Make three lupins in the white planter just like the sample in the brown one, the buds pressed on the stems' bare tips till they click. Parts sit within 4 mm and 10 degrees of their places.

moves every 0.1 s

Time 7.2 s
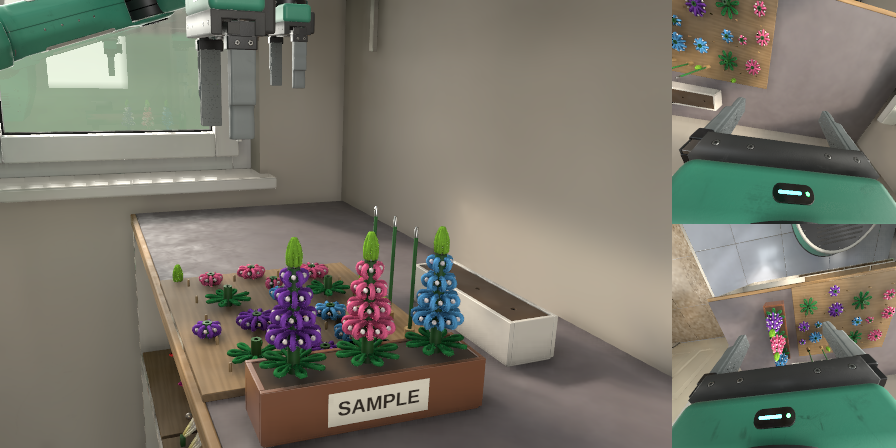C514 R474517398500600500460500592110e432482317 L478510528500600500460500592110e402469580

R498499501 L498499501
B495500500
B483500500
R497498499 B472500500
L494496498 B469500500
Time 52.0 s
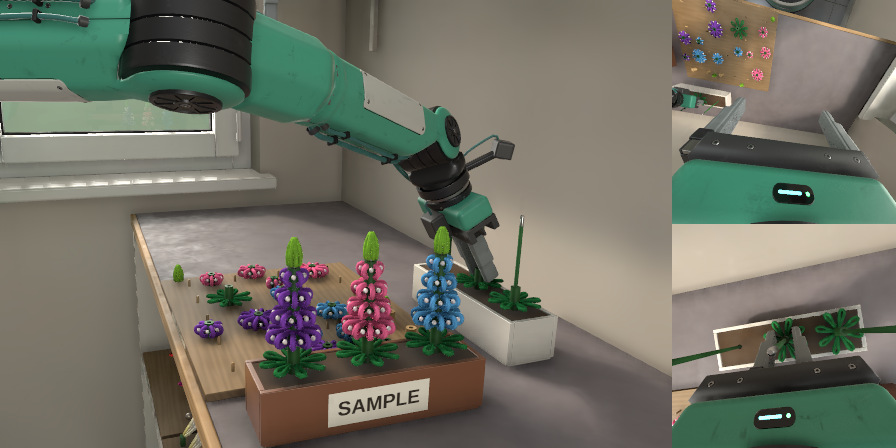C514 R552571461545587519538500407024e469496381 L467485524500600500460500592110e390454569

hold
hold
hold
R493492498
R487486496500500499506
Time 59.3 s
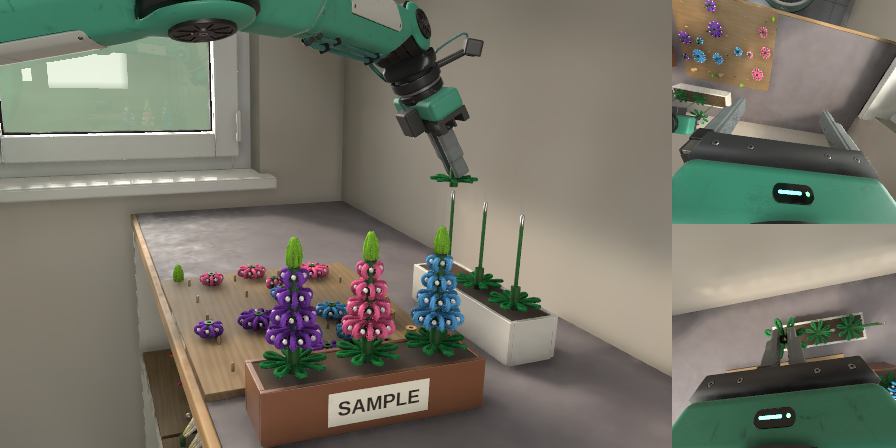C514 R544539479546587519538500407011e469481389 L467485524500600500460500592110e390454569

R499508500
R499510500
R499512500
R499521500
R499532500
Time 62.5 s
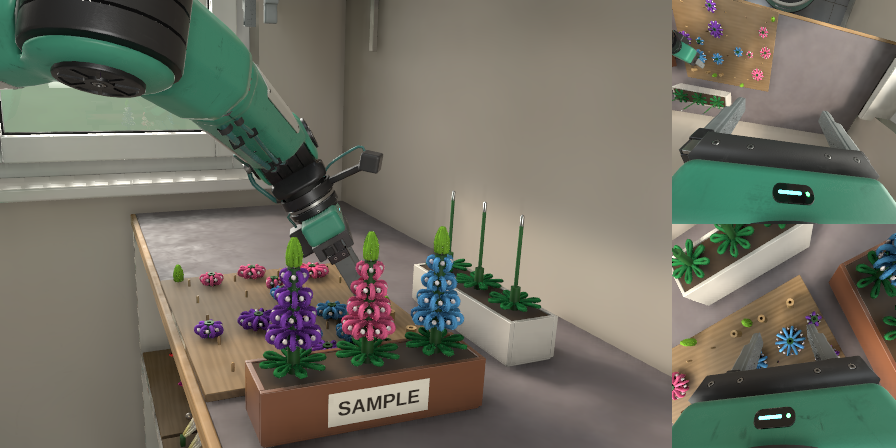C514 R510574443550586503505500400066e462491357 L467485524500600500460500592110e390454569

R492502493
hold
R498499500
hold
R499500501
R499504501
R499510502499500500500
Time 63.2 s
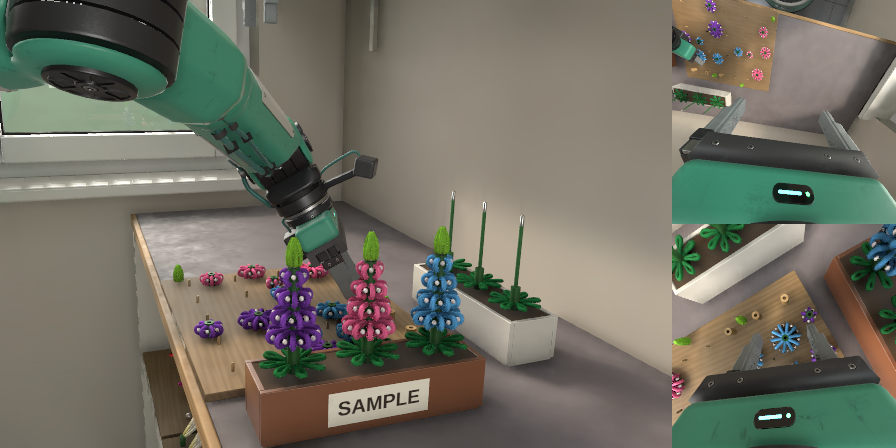C514 R509575442550587502504500400066e461492356 L467485524500600500460500592110e390454569

R500518502
R500522501
R499519500
R499512500
R499505500
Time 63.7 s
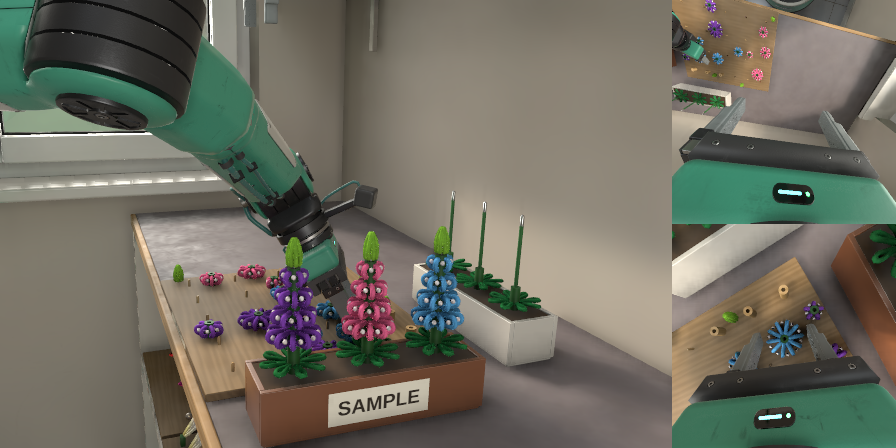C514 R509585442550587502504500400066e463497358 L467485524500600500460500592110e390454569

hold
hold
R499499501500500500460
R499499501500500500460
R499499501500500500460
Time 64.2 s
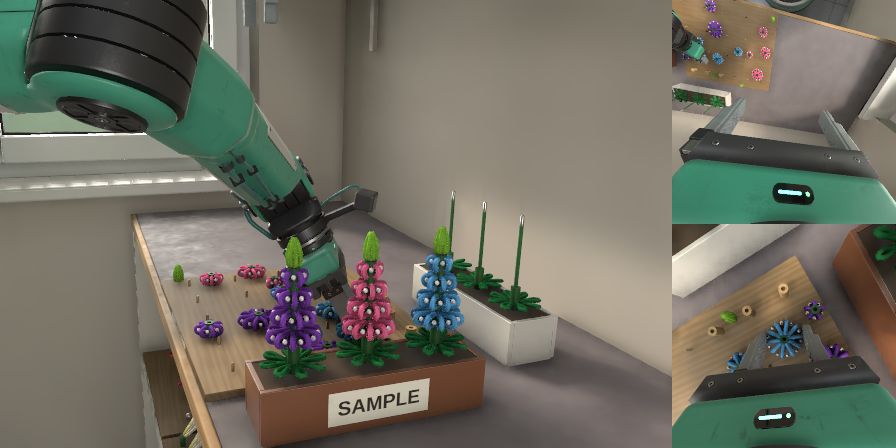C514 R509585442550587502504500400053e463497358 L467485524500600500460500592110e390454569

R499499500500500500490
R499499500500500500490
R499499500500500499490
hold
R498499500500500500500
hold
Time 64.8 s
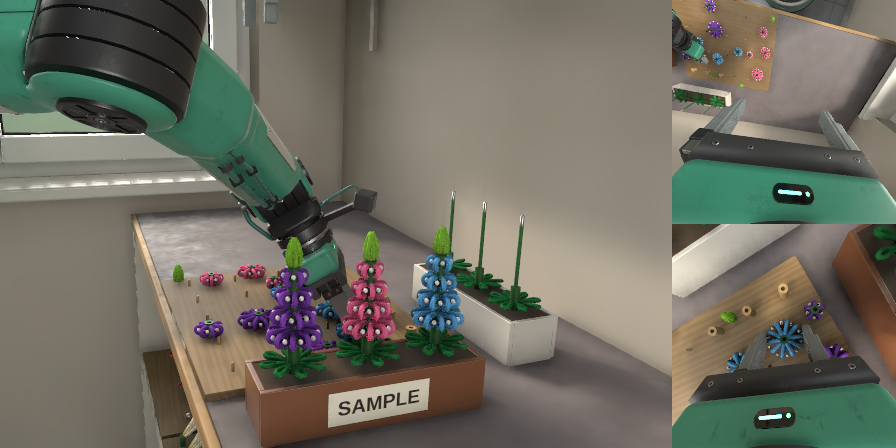C514 R509585442550587502504500400053e463497358 L467485524500600500460500592110e390454569

hold
hold
R499490501e501494503
R500481500e500488501
R505470500500499500500
R512464499500497500500
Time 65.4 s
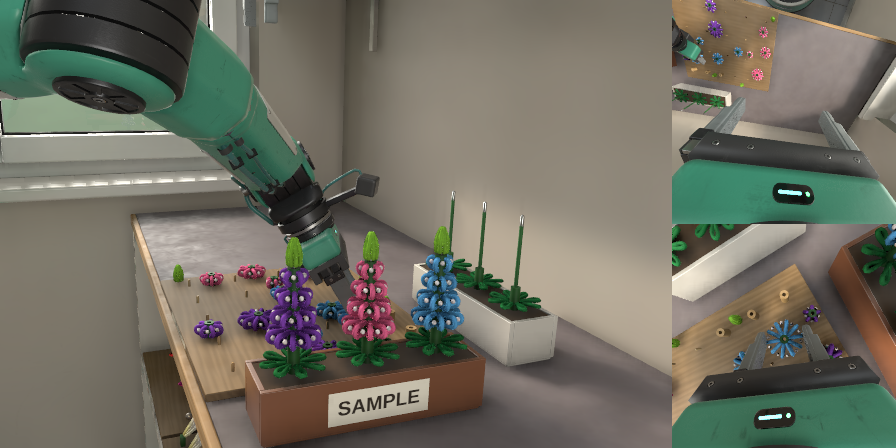C514 R510579442550587502505500400053e462493357 L467485524500600500460500592110e390454569

R525460497500494500500
R536460495500492500500
R541461495500490500500
R541461495500489500500e499487502
R541461495500489500500e500486505
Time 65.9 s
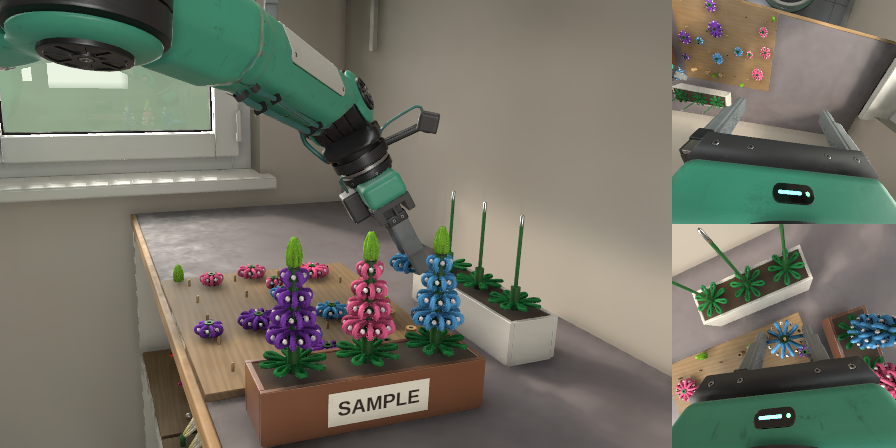C514 R526561440549587509518500402053e460486354 L467485524500600500460500592110e390454569

R540460496500490499500
R539461496500490499500
R537464496500491500500
R529472496500493500500
R518481498500495499500
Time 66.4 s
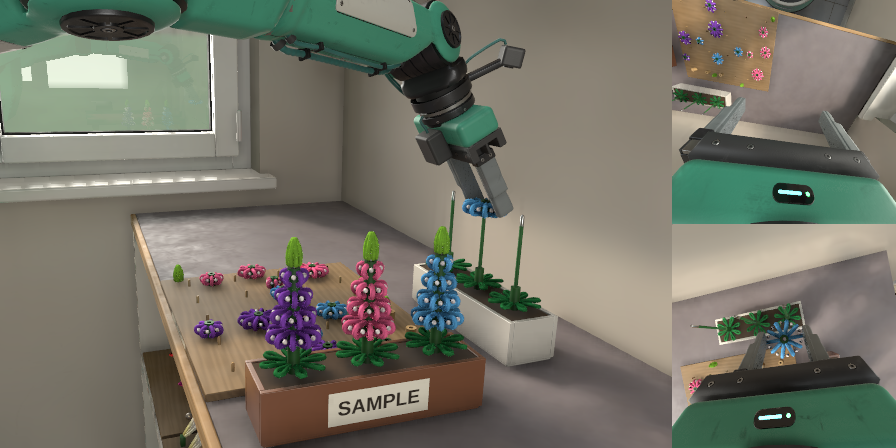C514 R548541438546587518535500406053e461482358 L467485524500600500460500592110e390454569

R507490499
R501495500
hold
hold
R506499503498500500500
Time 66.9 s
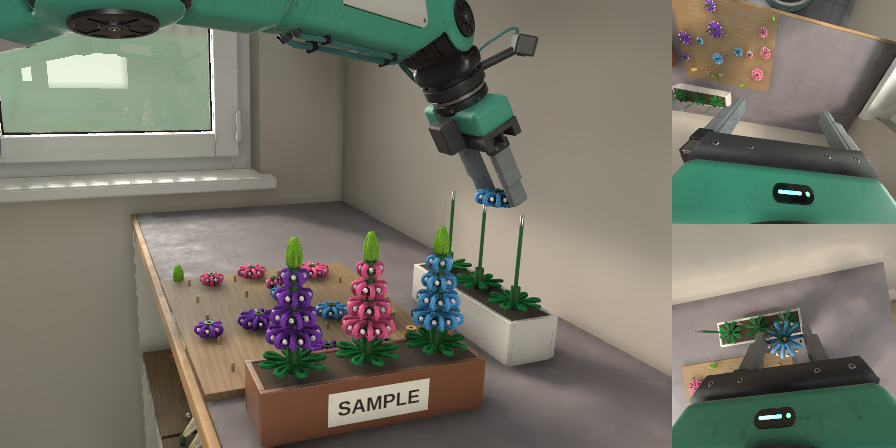C514 R550539438547586519537500407053e461482359 L467485524500600500460500592110e390454569

R514499506497500499500
R518500509
R516501508
R511501505
R506501503
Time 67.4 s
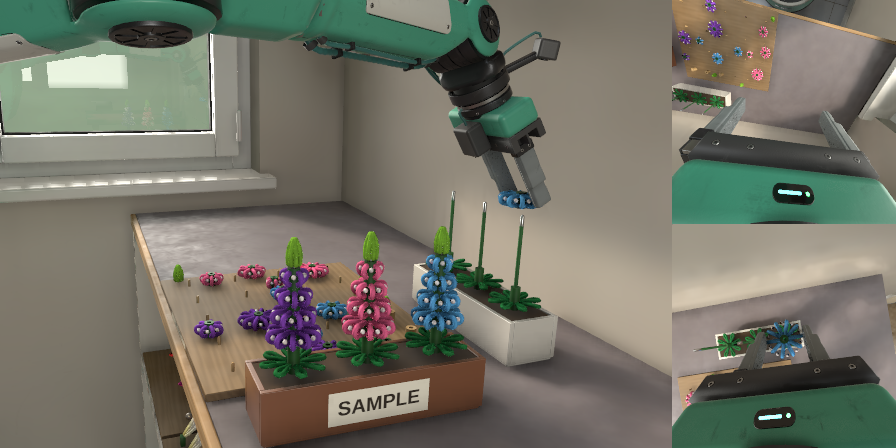C514 R559540442547587516538497407053e465483367 L467485524500600500460500592110e390454569

R502502502
R500504501
R499506500
R499507500
R498509500
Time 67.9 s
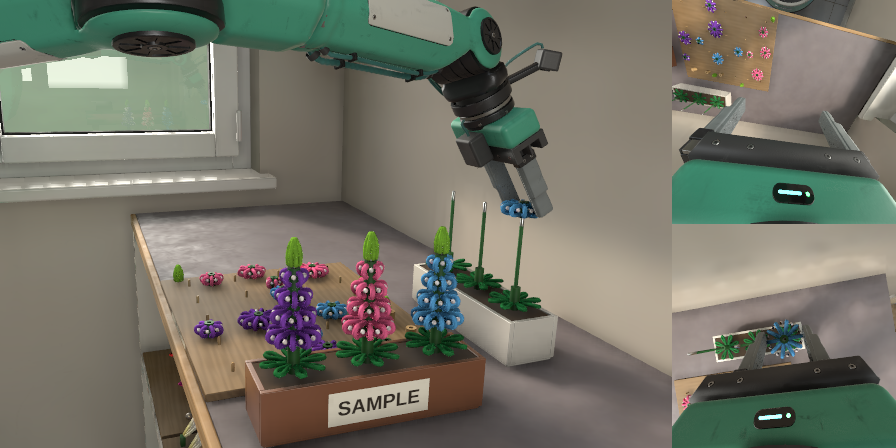C514 R560543442547587517537497407053e465485368 L467485524500600500460500592110e390454569

R498513501
R499525501
R500537501e504515508
R499543500
R499539500
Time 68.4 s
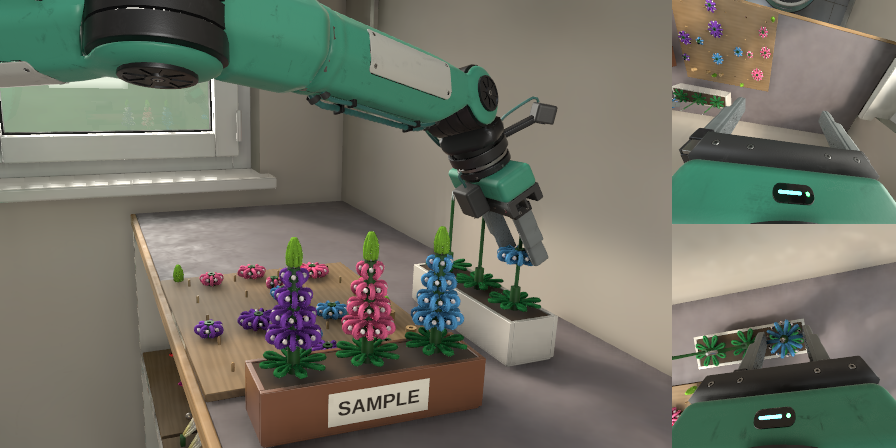C514 R560560442547587517537497407053e467490370 L467485524500600500460500592110e390454569

R498526500
R498512501500500500512
R498502501
hold
hold
hold
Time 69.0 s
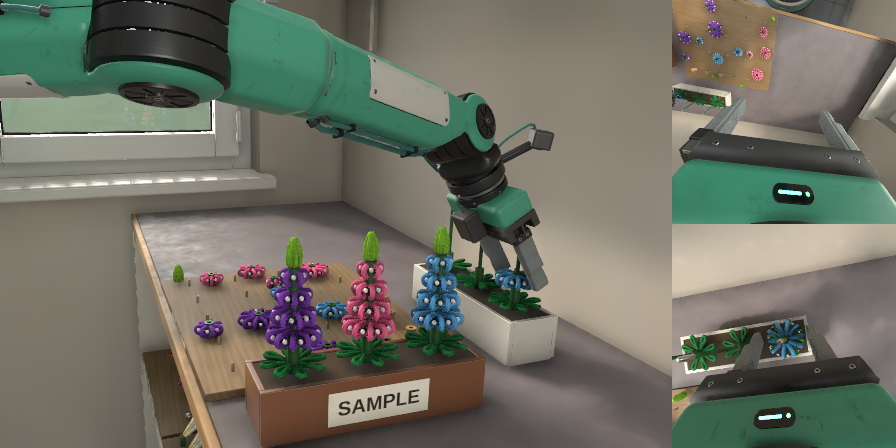C514 R560566442547587517537498407065e467494371 L467485524500600500460500592110e390454569

hold
R493492499
R486485497
R477476497
R469474501
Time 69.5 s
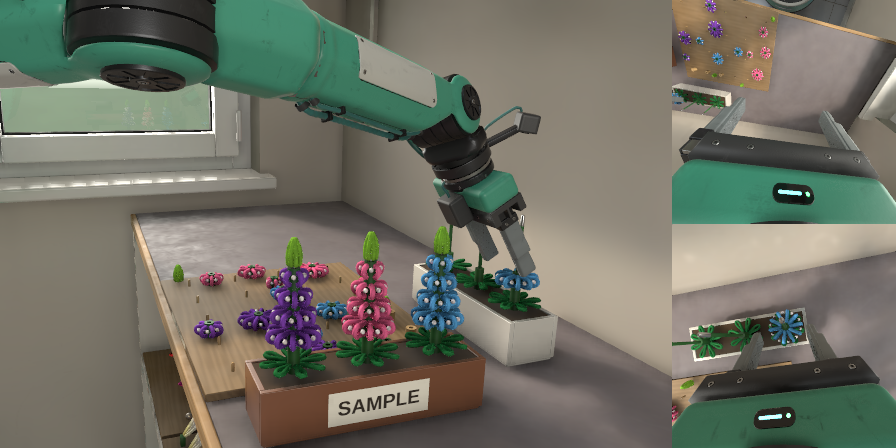C514 R553559441547587517537497407065e465491366 L467485524500600500460500592110e390454569

R464485517
R462501533e502493508
R462511543
R462512545
R462512544501500500500
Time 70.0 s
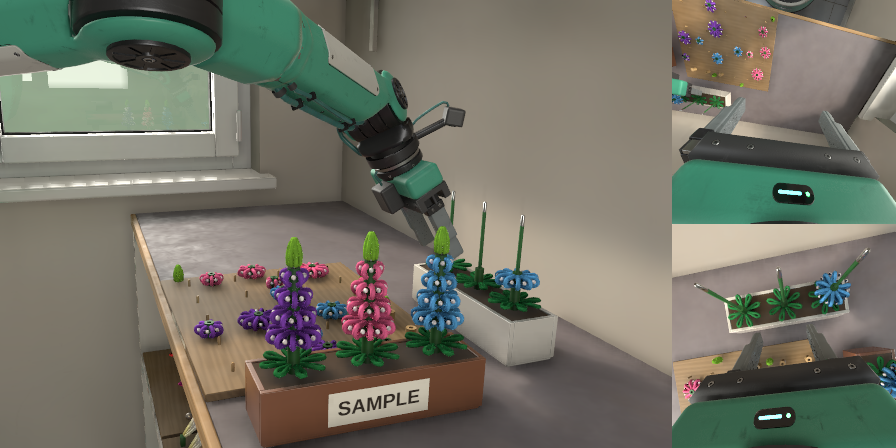C514 R534561458547587517537497407065e466487368 L467485524500600500460500592110e390454569

R461510544e508501526
R462510542e508501529
R462510543e508502533
R462511544e507505533
R462511544e506505534
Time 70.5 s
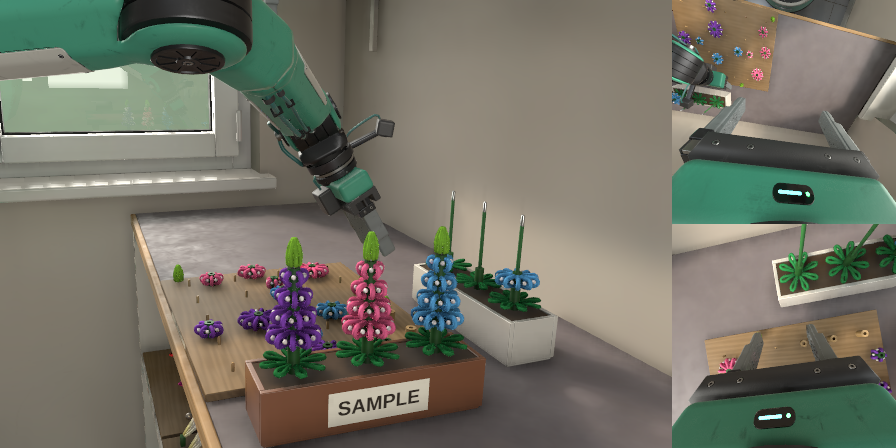C514 R514567480547586517537498407065e469488382 L467485524500600500460500592110e390454569

R462511543501500500500e505506536
R462511543e504507537
R463510542e503510540
R465509539e501508539
R472508530501499501500e500507531
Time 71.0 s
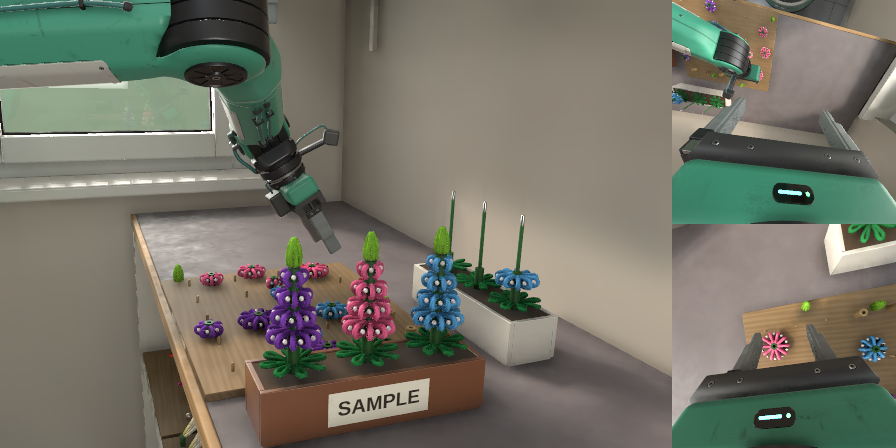C514 R494573500547587518537499407065e470491402 L467485524500600500460500592110e390454569

R482505520
R491501509
R496501502500500500500
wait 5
R499499499
hold
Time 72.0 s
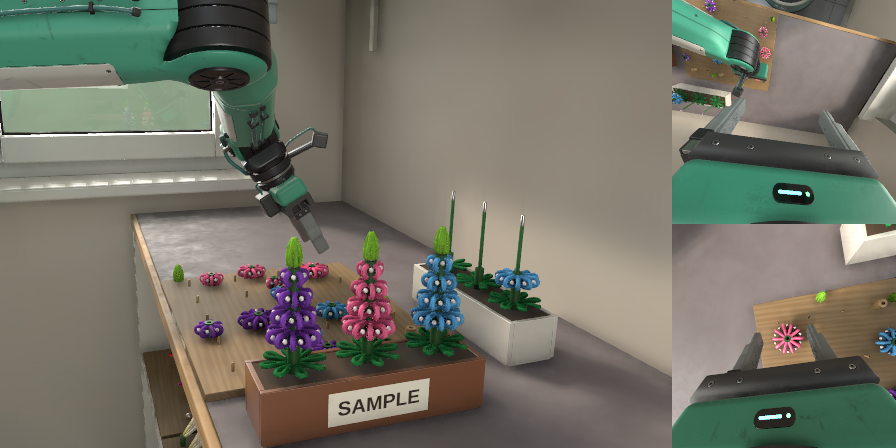C514 R491575504546587519538500407065e470492407 L467485524500600500460500592110e390454569

hold
R499504499
R499511498
R499519498
R500522499
R499519499
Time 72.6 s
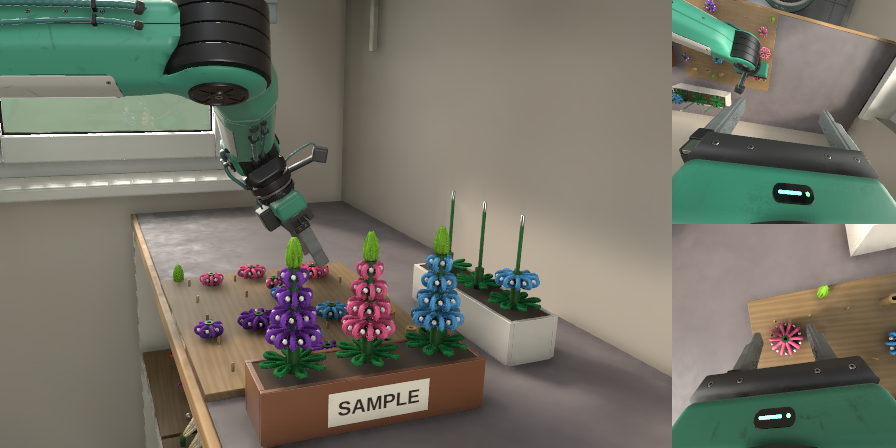C514 R491582503546587519538500407065e470497407 L467485524500600500460500592110e390454569

R499513499
hold
R499501500
R499499500
R499499500500500500460
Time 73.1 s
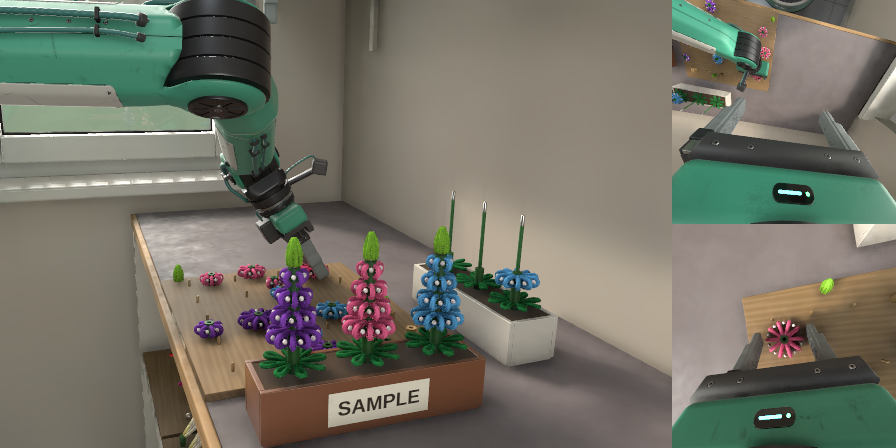C514 R491585503546587519538500407065e470499408 L467485524500600500460500592110e390454569

R499499500500500500460
R499499500500500499460
R499499500500500499490
R499499499500500500490
R499499499500500500490
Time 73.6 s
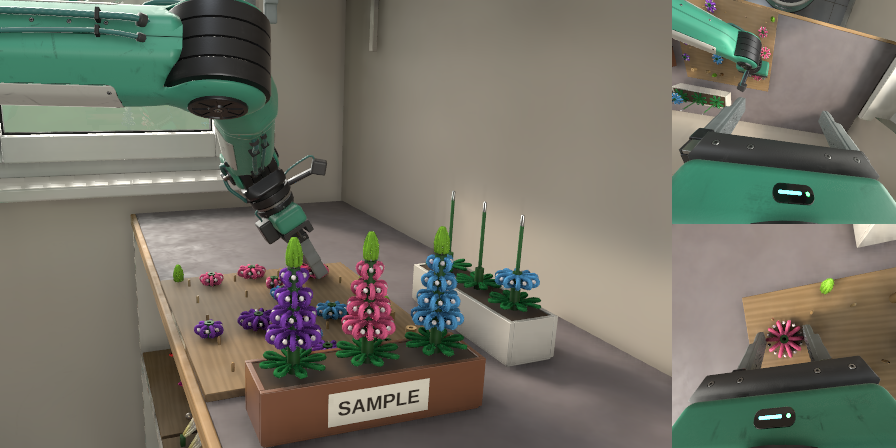C514 R491585503546587519538500407055e470499408 L467485524500600500460500592110e390454569

hold
hold
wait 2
R499491500
R500482499e500490498
R505472494e500483493
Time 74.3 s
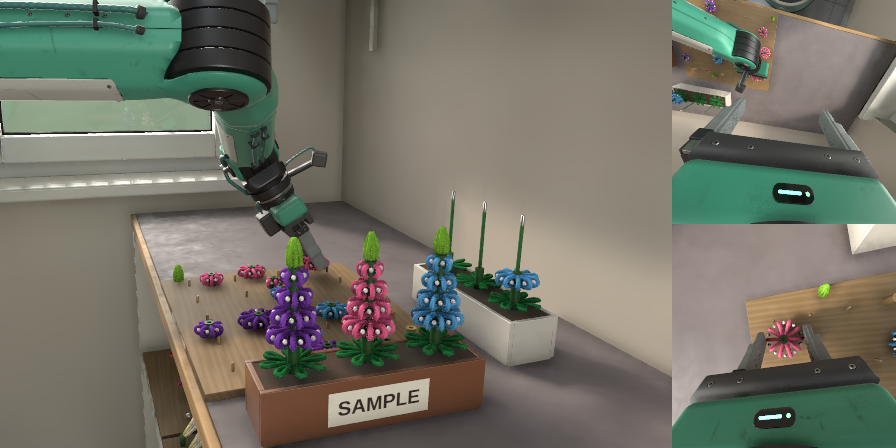C514 R491582503547586519538500407055e470497407 L467485524500600500460500592110e390454569

R511467487e500481484
R522467477e500483475
R531470470e499486469
R535472465e498488468
R535473465e496488467
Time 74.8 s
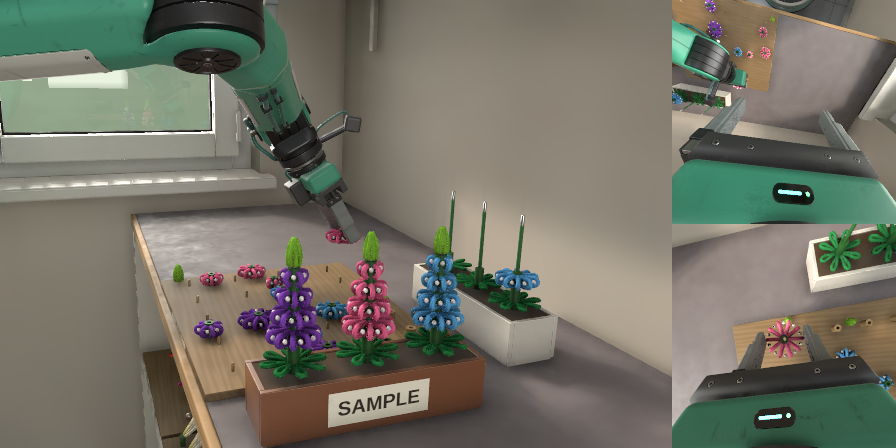C514 R506565490547586519538500408055e470488393 L467485524500600500460500592110e390454569

R535472465e496489472
R534473465
R535472466500501500500
R535473465
R535472465
